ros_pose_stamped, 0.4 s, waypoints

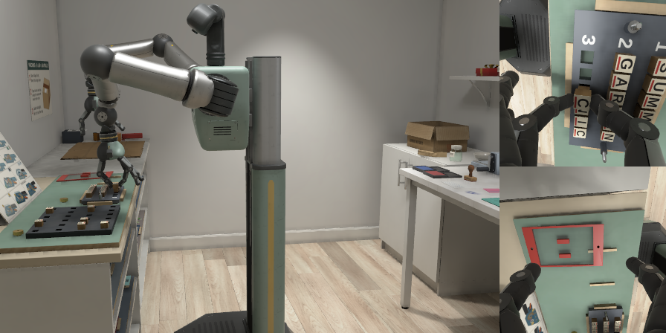R 512 -411 202, -1 -1 -100, -100 -1 1, 100, tips 0 -59 145, 23 101 130, 0 58 147, -23 102 129. L 408 -10 68, -9 1 -100, 100 0 -9, 13, tips 0 15 144, 23 -78 145, 0 -15 146, -23 -89 140. Base. Camera 216 1772 454, -15 -97 -19, -99 16 0
right_pose: {position: {x: 0.5115, y: -0.4109, z: 0.2018}, orientation: {x: 0.711, y: -0.703, z: 0.000, w: 0.004}}
right_gripper: {position: 0.0999}
right_thumb: {thumb_x: 0.0000, thumb_y: -0.0594, thumb_z: 0.1454}
right_index: {index_x: 0.0230, index_y: 0.1013, index_z: 0.1304}
right_middle: {middle_x: 0.0000, middle_y: 0.0582, middle_z: 0.1466}
right_ring: {ring_x: -0.0230, ring_y: 0.1022, ring_z: 0.1293}
left_pose: {position: {x: 0.4084, y: -0.0104, z: 0.0676}, orientation: {x: -0.706, y: -0.707, z: 0.028, w: 0.034}}
left_gripper: {position: 0.0131}
left_thumb: {thumb_x: 0.0000, thumb_y: 0.0155, thumb_z: 0.1441}
left_index: {index_x: 0.0230, index_y: -0.0777, index_z: 0.1447}
left_middle: {middle_x: 0.0000, middle_y: -0.0154, middle_z: 0.1457}
left_ring: {ring_x: -0.0230, ring_y: -0.0886, ring_z: 0.1403}
base: {forward: 0.0000, left: 0.0000, turn_left: 0.000}

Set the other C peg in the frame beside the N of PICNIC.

right_pose: {position: {x: 0.5114, y: -0.4111, z: 0.2018}, orientation: {x: 0.708, y: -0.707, z: 0.000, w: 0.004}}
right_gripper: {position: 0.0997}
right_thumb: {thumb_x: 0.0000, thumb_y: -0.0605, thumb_z: 0.1459}
right_index: {index_x: 0.0230, index_y: 0.1028, index_z: 0.1298}
right_middle: {middle_x: 0.0000, middle_y: 0.0586, middle_z: 0.1469}
right_ring: {ring_x: -0.0230, ring_y: 0.1024, ring_z: 0.1291}
left_pose: {position: {x: 0.4085, y: -0.0103, z: 0.0609}, orientation: {x: -0.706, y: -0.707, z: 0.030, w: 0.036}}
left_gripper: {position: 0.0005}
left_thumb: {thumb_x: 0.0000, thumb_y: 0.0020, thumb_z: 0.1381}
left_index: {index_x: 0.0230, index_y: -0.0778, index_z: 0.1446}
left_middle: {middle_x: 0.0000, middle_y: 0.0065, middle_z: 0.1356}
left_ring: {ring_x: -0.0230, ring_y: -0.0891, ring_z: 0.1402}
base: {forward: 0.0000, left: -0.0005, turn_left: 0.000}
